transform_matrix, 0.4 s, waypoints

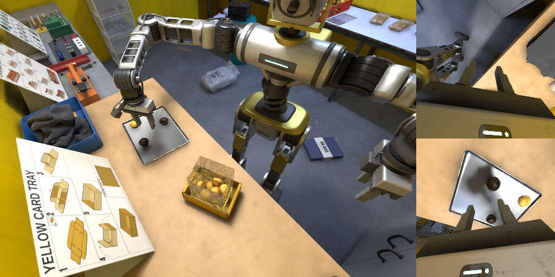R 409 -353 116, 0 0 -100, 34 -94 0, 52. L 287 341 212, 0 0 -100, 99 16 0, 44. Base. Camera 669 180 689, -47 -40 -79, -60 80 -4
right matrix: 0.941 0.338 0.001 0.409 0.338 -0.941 0.004 -0.353 0.002 -0.003 -1.000 0.116; gripper: 0.052
left matrix: -0.161 0.987 -0.002 0.287 0.987 0.161 -0.001 0.341 -0.001 -0.002 -1.000 0.212; gripper: 0.044
base: 0.000 0.000 0.000

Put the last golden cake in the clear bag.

right matrix: 0.916 0.401 -0.005 0.398 0.401 -0.916 -0.002 -0.467 -0.005 0.000 -1.000 0.078
left matrix: -0.161 0.987 -0.002 0.287 0.987 0.161 -0.001 0.341 0.000 -0.002 -1.000 0.212
